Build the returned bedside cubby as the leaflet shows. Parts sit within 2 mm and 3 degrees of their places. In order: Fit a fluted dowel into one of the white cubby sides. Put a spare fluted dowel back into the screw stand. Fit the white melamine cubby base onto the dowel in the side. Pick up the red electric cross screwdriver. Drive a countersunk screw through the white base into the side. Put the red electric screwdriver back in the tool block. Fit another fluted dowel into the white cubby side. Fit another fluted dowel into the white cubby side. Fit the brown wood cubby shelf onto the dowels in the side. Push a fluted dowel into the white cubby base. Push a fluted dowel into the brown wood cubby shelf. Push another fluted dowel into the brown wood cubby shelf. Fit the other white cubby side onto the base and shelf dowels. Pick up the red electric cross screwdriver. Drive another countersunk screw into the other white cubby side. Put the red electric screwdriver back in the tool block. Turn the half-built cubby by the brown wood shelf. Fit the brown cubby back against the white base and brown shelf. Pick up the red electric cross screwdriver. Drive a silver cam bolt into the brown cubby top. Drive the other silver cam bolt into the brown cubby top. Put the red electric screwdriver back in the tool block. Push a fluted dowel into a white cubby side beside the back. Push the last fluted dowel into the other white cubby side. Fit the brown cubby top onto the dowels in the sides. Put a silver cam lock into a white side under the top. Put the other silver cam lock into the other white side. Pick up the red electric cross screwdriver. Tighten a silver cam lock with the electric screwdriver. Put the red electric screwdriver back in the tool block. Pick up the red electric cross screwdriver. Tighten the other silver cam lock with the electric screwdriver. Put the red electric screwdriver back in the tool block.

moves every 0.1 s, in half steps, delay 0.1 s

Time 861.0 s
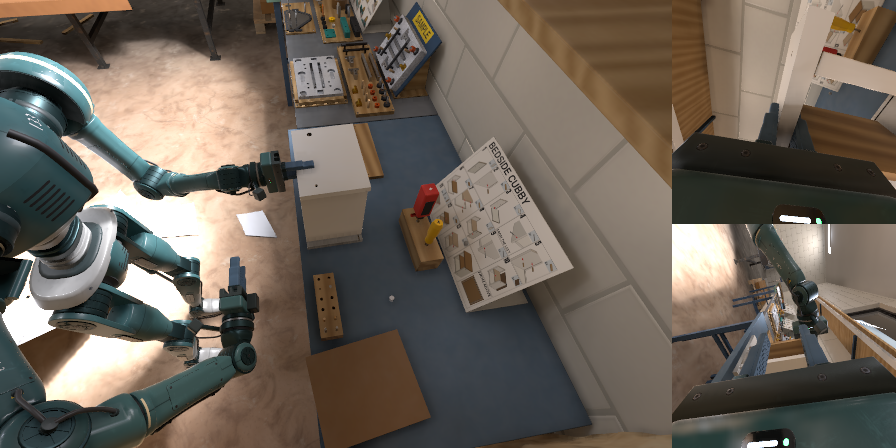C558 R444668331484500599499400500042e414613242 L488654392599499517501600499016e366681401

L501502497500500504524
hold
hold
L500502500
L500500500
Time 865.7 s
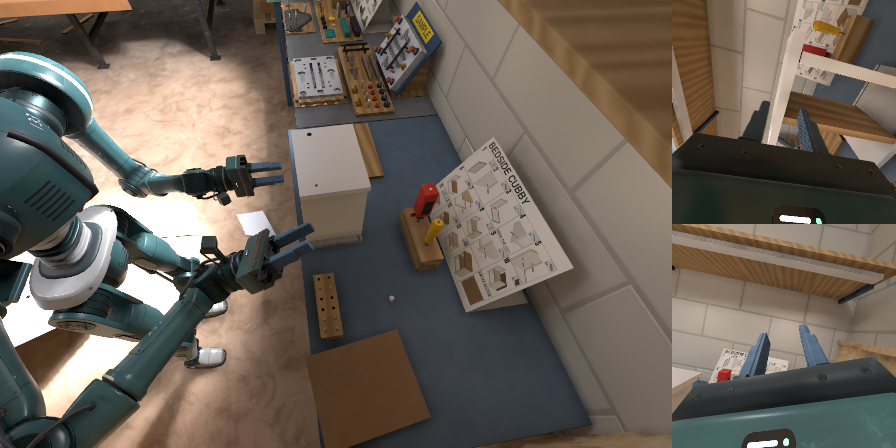C558 R492613314591462515502468405042e411618239 L467654388599501517499600499040e351685406

R501542487523514551500e505482502
R488548496519510553500
R475554503518506555500
R464556512514502557500
R454556518512500558500
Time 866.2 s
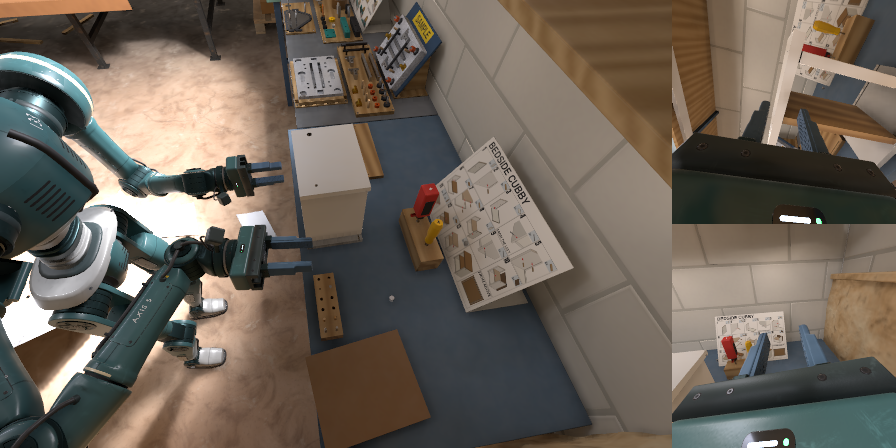C558 R488627313599514503505488401042e412614240 L467654388599501517499600499040e351685406

R441556526510496556500
R434552528508492553500e502480499
R439542526507492545500 Le500500500
R452530519505492535500
R471518514502494521500
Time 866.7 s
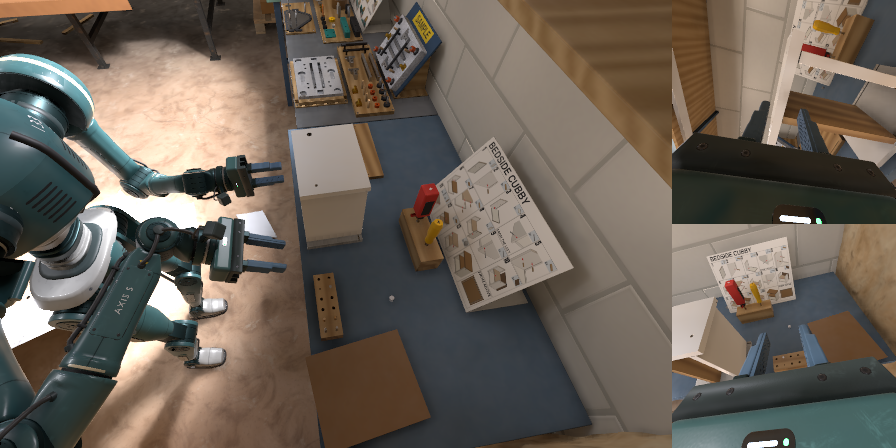C558 R474638319585552511514498401042e412610240 L467654388599501517499600499040e351685406

R487510505502498510500
R496502501
R498500501
hold
hold
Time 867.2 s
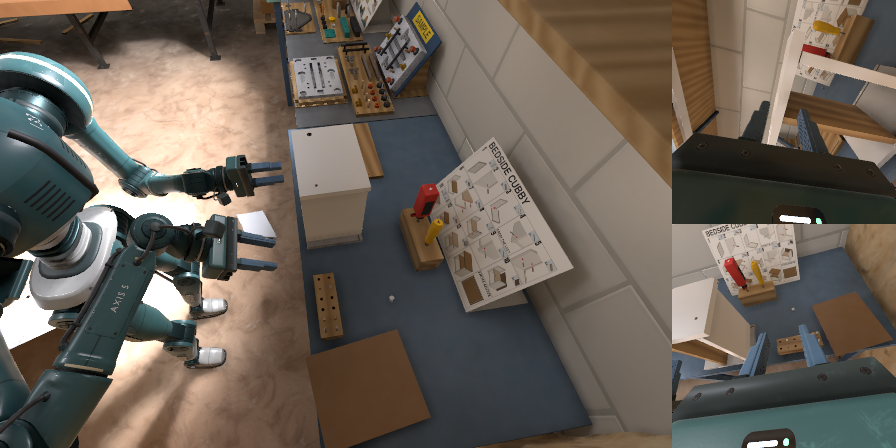C558 R470640321581557513515500401042e412610240 L467654388599501517499600499040e351685406

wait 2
L502498499
L502490495505502496500
L504476488511506489500
L505458481519512482500
L505442470527516476500
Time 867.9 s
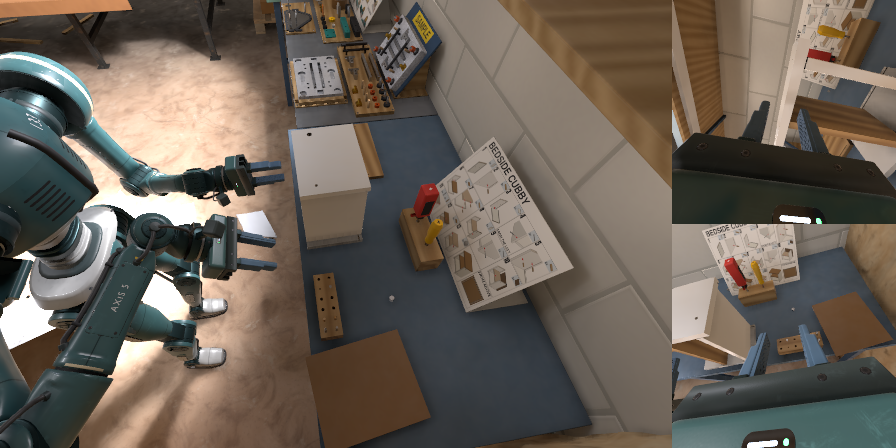C558 R470640321581557513515500401042e412610240 L468648385599490511509599509040e352685408

L503428458538520470500
L495420444545522463500
L486418432552526458500
L476424417560530455500
L463436407567532452500
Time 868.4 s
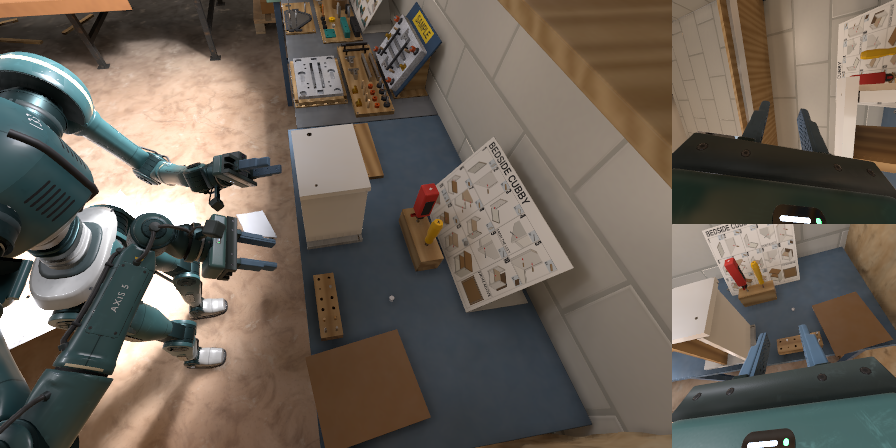C558 R471640321581557513515500401042e412610240 L466628369590461480544579542040e361682419

L450454401576534448500
L437476400584536445500
L430504405591534442500
L426534417599532439500
L428562438605530434500
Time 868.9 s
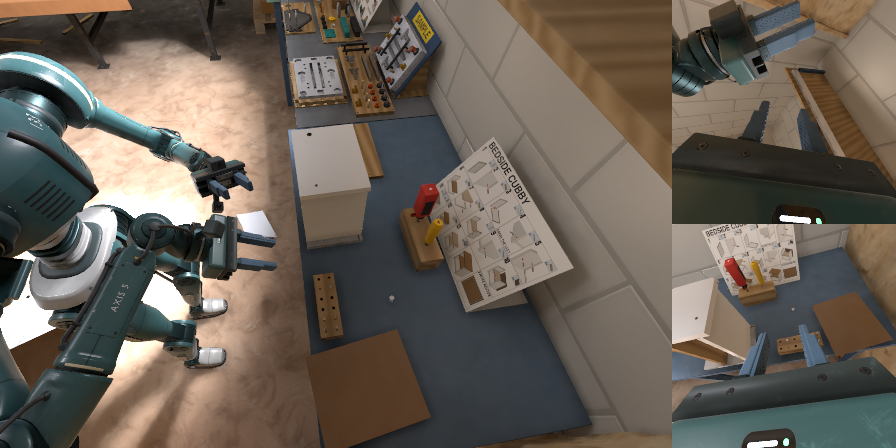C558 R471640321581557513515500401042e412610240 L449625343552465422583500556040e372671437

L436584469611528428500e536436570
L452598504615524422500e533430567
L476602542620520418500e528422566
L501596579622518417500e523416564
L525576613620514422500e517416558
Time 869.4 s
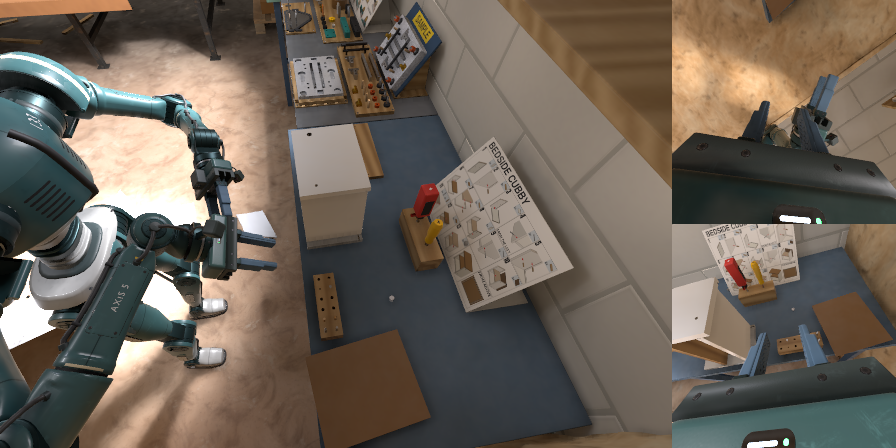C558 R471640321581557513515500401042e412609240 L440652351536543417546414476040e380652455

L542552638616508428500
L551522650608504436500
L551494654601498445500
L547470651591494453500
L538456640580490462500
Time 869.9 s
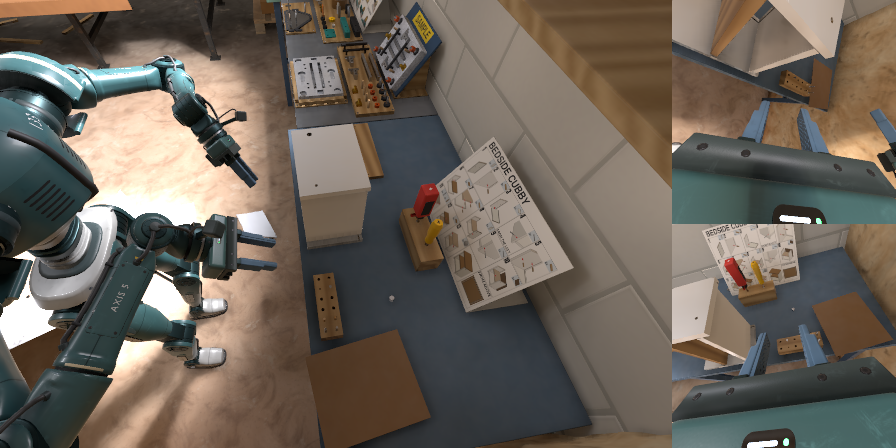C558 R471640321581557513516500401042e412609240 L453653391568569475508459409040e379632467

L527448623567488469500
L517448601555486476500
L508454581543486483500
L503464557530490488500
L503478533519494493500
